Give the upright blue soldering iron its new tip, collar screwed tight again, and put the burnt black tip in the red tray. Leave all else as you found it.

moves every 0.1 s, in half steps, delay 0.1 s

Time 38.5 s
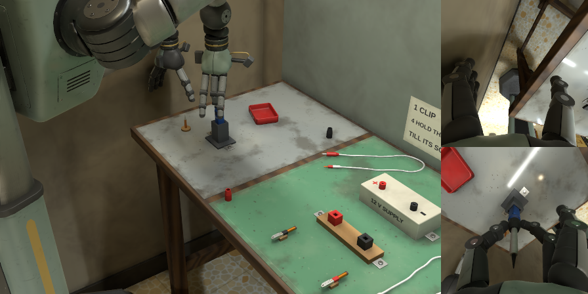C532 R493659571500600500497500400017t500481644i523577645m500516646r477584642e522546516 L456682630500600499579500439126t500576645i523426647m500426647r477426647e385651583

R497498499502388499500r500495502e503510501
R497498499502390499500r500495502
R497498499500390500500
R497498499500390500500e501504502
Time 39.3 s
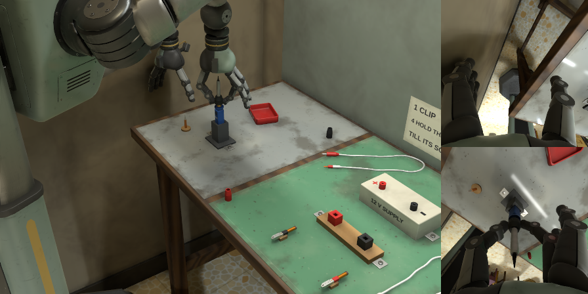C532 R493659571500600500600500505017t500481644i523577645m500516646r477578645e521544516 L456683630500600499579500439126t500576645i523426647m500426647r477426647e385651583

hold
R497500499500496500500
hold
hold
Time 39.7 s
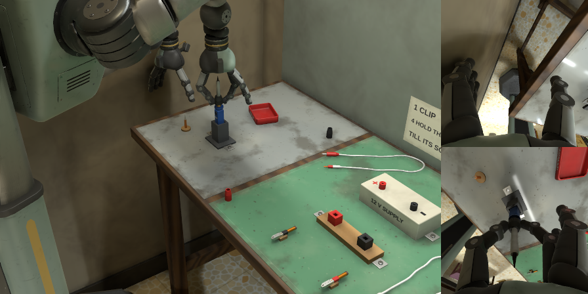C532 R493659571500600500599500515017t500481644i523577645m500516646r477577645e521544516 L456683630500600499579500439126t500576645i523426647m500426647r477426647e385651583

R499498498500496500500t500510497m500486495
R499498498500490500500t500503499m500495499
R497500499500490500500t500499500m500501500
R497500499500494500500
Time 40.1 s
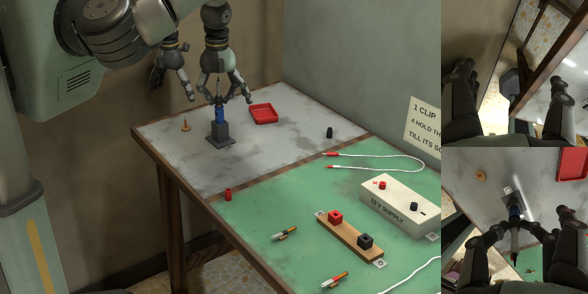C532 R493659571500600500598500520018t500481645i523577645m500517647r477577645e521544516 L456683630500600499579500439126t500576645i523426647m500426647r477426647e385651583

R497500499500496500500t500499500
Rt500499500m500500499
R497498499500498500500t500497500m500502500
R497494499t500496500m500503500
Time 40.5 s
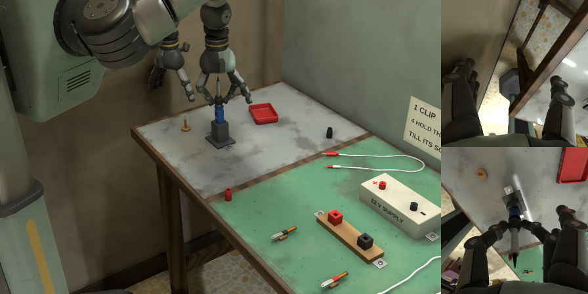C532 R493659571500600500597500522021t500479645i523577645m500519646r477577645e521544516 L456683630500600499579500439126t500576645i523426647m500426647r477426647e385651583

R497478499501498497500
R497462499500498496500t500499500i500503499r500503499
R497454499500500491500i500513493m500501500r500512493
R497456499502500488500t500499500i500519489m500501500r500514492
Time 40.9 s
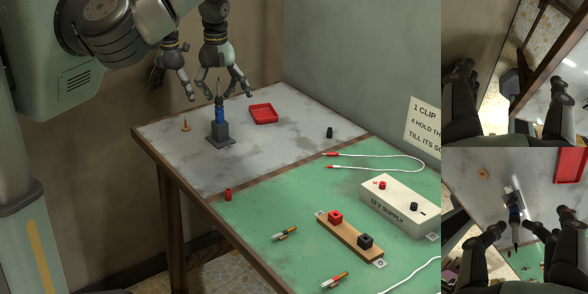C532 R493652570504600501597496523027t500476645i523581644m500521646r477581644e519539515 L456682630500600499579500439126t500576645i523426647m500426647r477426647e385651583

R498472501503500492500i500518488r500514492
R497490499i500512491r500511493
Ri500508494r500509494
Ri500505496r500508493
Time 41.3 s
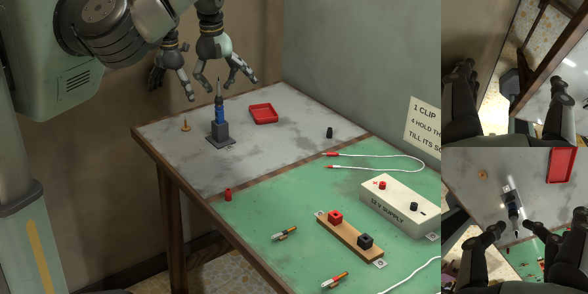C532 R493649571507600502597493523029t500476645i523599632m500522646r477596634e518537515 L455683630500600499579500439126t500576645i523426647m500426647r477426647e385651583

Rr500506495
R497498499i500501499
Rt500502500i500501499m500499500
R500496500t500505500m500496500r500501499
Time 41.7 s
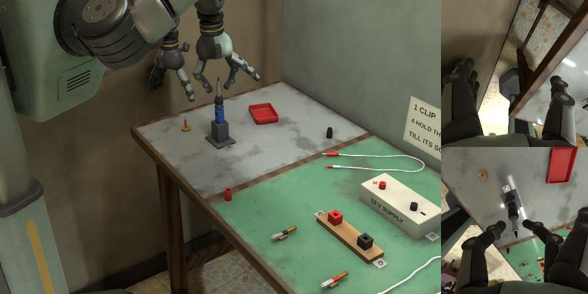C532 R493649571507600502597493523029t500476645i523602630m500522646r477602630e518537515 L456682630500600499579500439126t500576645i523426647m500426647r477426647e385651583

R502496499
Rt500505500m500496500
R499498498t500505500m500496500
Rt500505500m500496500
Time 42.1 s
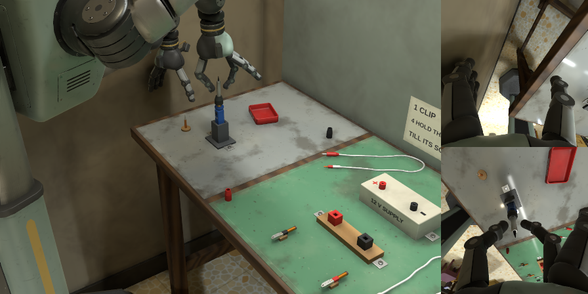C532 R493649571507600502597493523019t500481645i523602629m500517646r477602629e518537514 L456683630500600499579500439126t500576645i523426647m500426647r477426647e385651583

Rt500505500m500496500
Rt500505500m500495500
Rt500505500
Rt500505500m500495500
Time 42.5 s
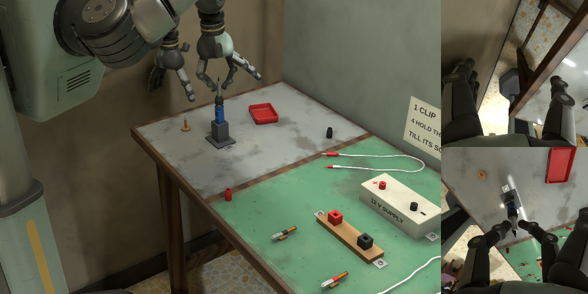C532 R493649571507600502597493523009t500486645i523602629m500513646r477602629e518537514 L456683630500600499579500439126t500576645i523426647m500426647r477426647e385651583

Rt500505500m500495500
Rt500501499m500497499r500500501
Rt500504498i500496504m500493497r500497503
R497496499i500494505m500493496r500494505
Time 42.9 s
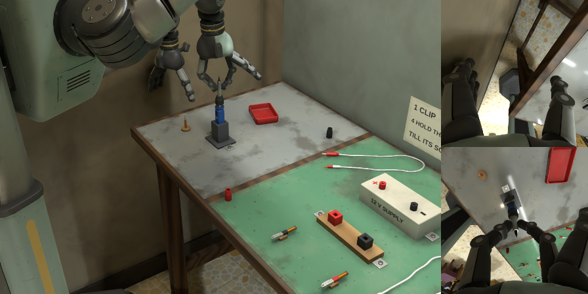C532 R493649571507600502597493523006t500488645i523602630m500511647r477602629e518537514 L455682630500600499579500439126t500576645i523426647m500426647r477426647e385651583

R497484499t500506498i500494505m500492497r500494505
R497470499i500494505r500494505e491480493
R499464498i500494505r500494505
R499466498i500494505r500493505
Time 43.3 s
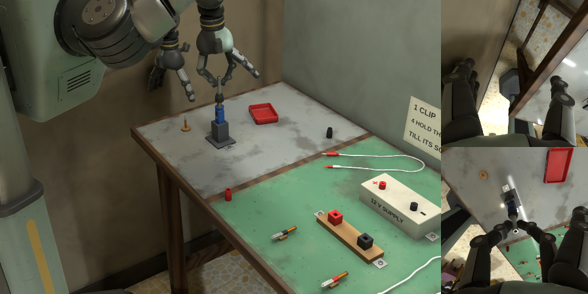C532 R493644571507600502597493523005t500488645i523595636m500511647r477595635e517533512 L456683630500600499579500439126t500576645i523426647m500426647r477426647e385651583

R497478499i500497502
hold
Rr500496502
Ri500498501r500496502
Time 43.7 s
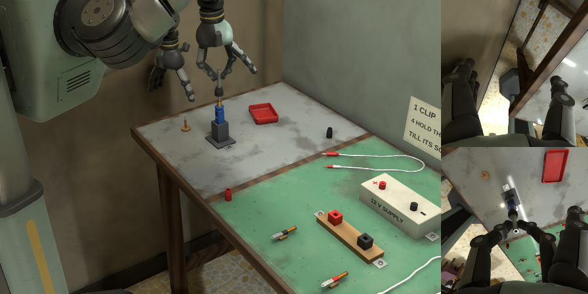C532 R493641571507600502597493523005t500488645i523592638m500511647r477588640e516532511 L456683630500600499579500439126t500576645i523426647m500426647r477426647e385651583

hold
R497494499i500497502r500497502
R497476499i500497502
R499454498
R499428498
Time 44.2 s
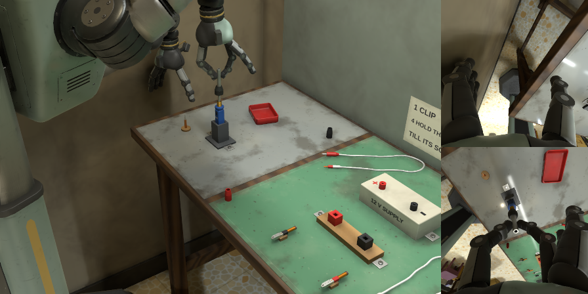C532 R493638571507600502597493523005t500488645i523588640m500511647r477585642e516529509 L456683630500600499579500439126t500576645i523426647m500426647r477426647e385651583

R497412497499502498500
R497412499499508498500
R502430499500516500500
R513474501498530501500e495490498
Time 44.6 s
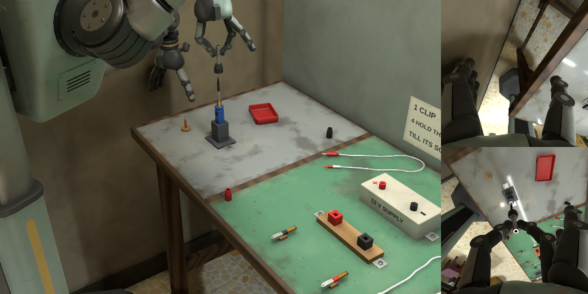C532 R493620571508600502598492519005t500488645i523587641m500511647r477584642e513522503 L455682630500600499579500439126t500576645i523426647m500426647r477426647e385651583

R524524500498544501500e506514515
R530562500500558500500
R532584499500566500500
R532590499500574500500
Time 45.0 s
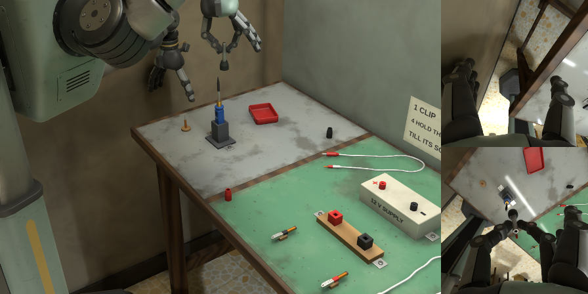C532 R498625571507600499599493489005t500488645i523587641m500511647r477584642e515525505 L455683630500600499579500439126t500576645i523426647m500426647r477426647e385651583

R532590499502578499500
R532590499502580499500
R532590499500580500500e521564524
R532590499500576500500e518566523
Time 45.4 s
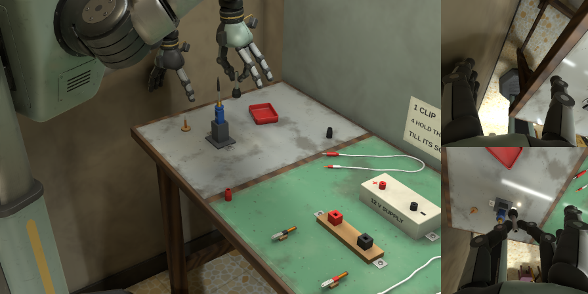C532 R506645571505600495577493436005t500488645i523587641m500511647r477584642e521539511 L456682630500600499579500439126t500576645i523426647m500426647r477426647e385651583

R532590499502570499500e525584513
R532590499502562499500e525590507
R528586499500552500500e514574512
R517570499499536498500
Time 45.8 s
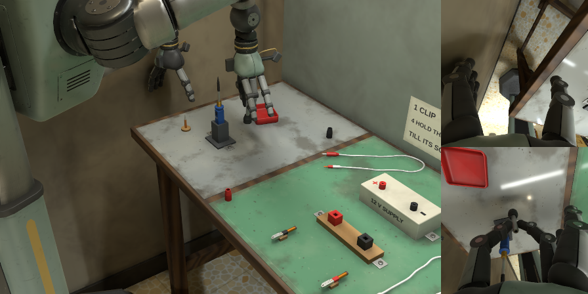C532 R514668571502600493529493405005t500488645i523587641m500511647r477584642e527560514 L456683630500600499579500439126t500576645i523426647m500426647r477426647e385651583

R504550500501522497500
R497534499502512499500
R497522499
R497510499
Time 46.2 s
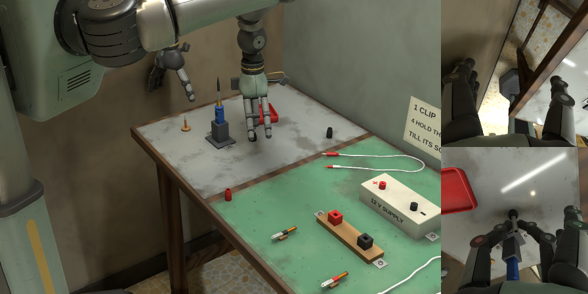C532 R516679571501600493514493401005t500488645i523587641m500511647r477584642e527566515 L456683630500600499579500439126t500576645i523426647m500426647r477426647e385651583

R497502499
hold
R497498499
Rt500504499m500493498
Rt500501499m500498499
R497496499t500499500m500501500
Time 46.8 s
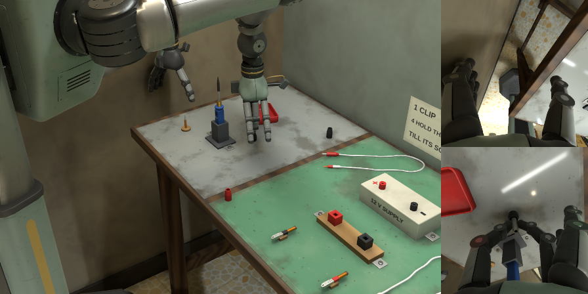C532 R516680571501600493514493401005t500488645i523587641m500511647r477584642e527566516 L456683630500600499579500439126t500576645i523426647m500426647r477426647e385651583

hold
Rt500499500m500501500
Rt500499500m500501500
Rt500497500m500503500
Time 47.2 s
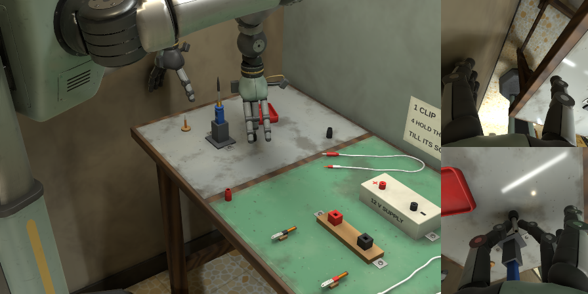C532 R516680571501600493514493401008t500487645i523587641m500513647r477584642e527566515 L456682630500600499579500439126t500576645i523426647m500426647r477426647e385651583

Rt500493500i500505497m500506500r500506496
R498494501t500493500i500510493r500512492
R497474499i500510493r500513491
R496450500i500507494r500511492
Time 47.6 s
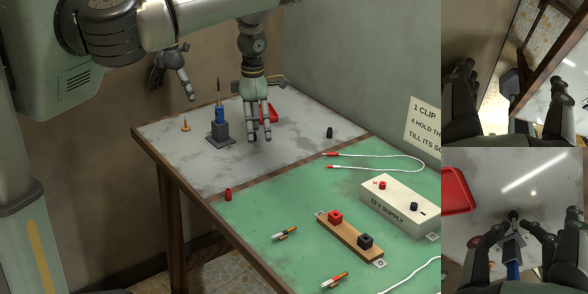C532 R516679571501600493514493401019t500481645i523593637m500518647r477592638e527565515 L456683630500600499579500439126t500576645i523426647m500426647r477426647e385651583

R487426499i500507494r500508494
R475410498r500505496
R458406499r500503497
R443414499e486450502
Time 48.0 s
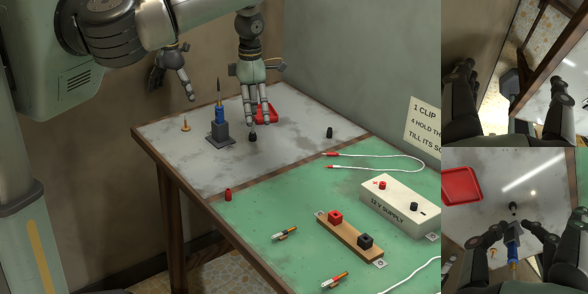C532 R512662571501600494514493401022t500479645i523599633m500519647r477602630e527555512 L456682630500600499579500439126t500576645i523426647m500426647r477426647e385651583

R434420498i500504496r500503498
R432424499r500502498e475446513
R439440500r500504496e471444515
R450460500i500503498r500502498
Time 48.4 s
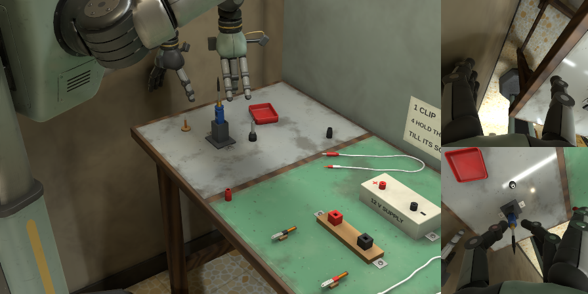C532 R499645571502600494514493401022t500479645i523600632m500519647r477601630e522543513 L456682630500600499579500439126t500576645i523426647m500426647r477426647e385651583

R469496498r500501499
R487524499i500503497
R495524498
Ri500501499
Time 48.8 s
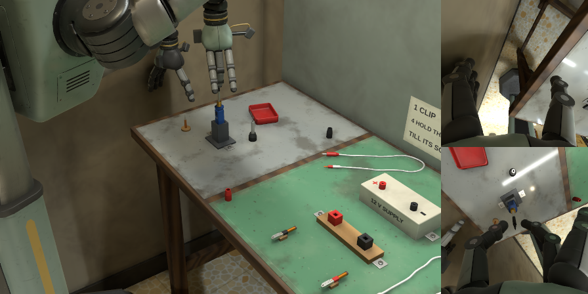C532 R493646571501600493514493401022t500479645i523602630m500519647r477602629e521544515 L455683630500600499579500439126t500576645i523426647m500426647r477426647e385651583

hold
hold
hold
R500498500
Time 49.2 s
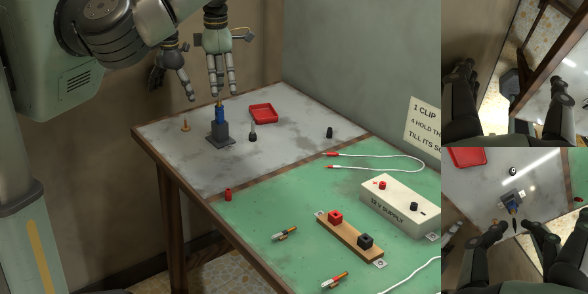C532 R493646571501600493514493401022t500479645i523603629m500519647r477602629e521544515 L456682630500600499579500439126t500576645i523426647m500426647r477426647e385651583

Rt500502500m500497500
R498500496t500506500m500494500
R496502495
Rt500506500m500493500
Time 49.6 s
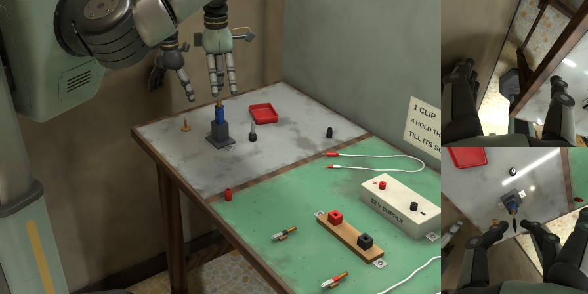C532 R493646570501600493514493401016t500482645i523603629m500516647r477602629e521544515 L456683630500600499579500439126t500576645i523426647m500426647r477426647e385651583

Rt500506500m500493500
Rt500506500m500493500
Rt500506500m500493499
Rt500501500m500497499
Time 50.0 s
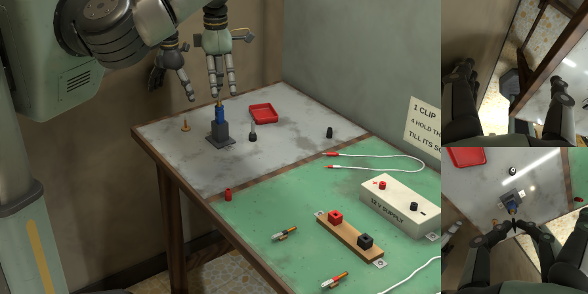C532 R493647570501600493514493401004t500488645i523603629m500509648r477602629e521544515 L456683630500600499579500439126t500576645i523426647m500426647r477426647e385651583

Rt500503498i500497503m500494497r500498502
Ri500494505r500495504
Rr500494505
R499494498r500494505
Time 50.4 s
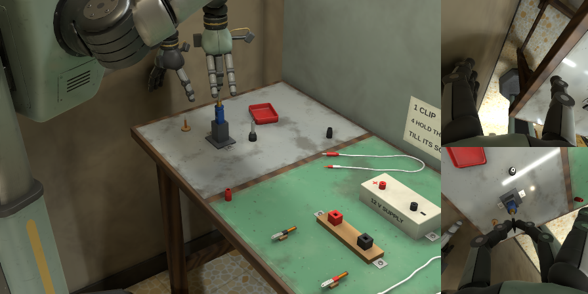C532 R493647570501600493514493401003t500488645i523601631m500508647r477601631e521544515 L456683630500600499579500439126t500576645i523426647m500426647r477426647e385651583

R499476498i500496503r500495504
R497454499
R497436499e484458489
R501434502e476444489
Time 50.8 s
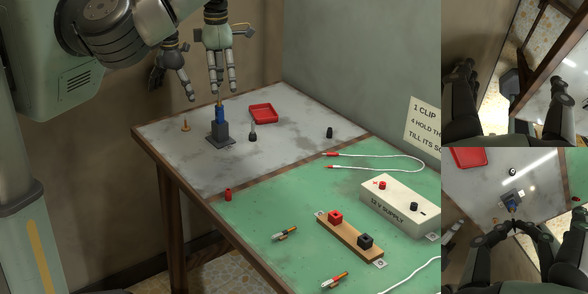C532 R493642570501600493514493401003t500488645i523595635m500508647r477594636e521541513 L456683630500600499579500439126t500576645i523426647m500426647r477426647e385651583

R513462514e479464502
R527502527
R542538541499498498500
R551558548499498494500
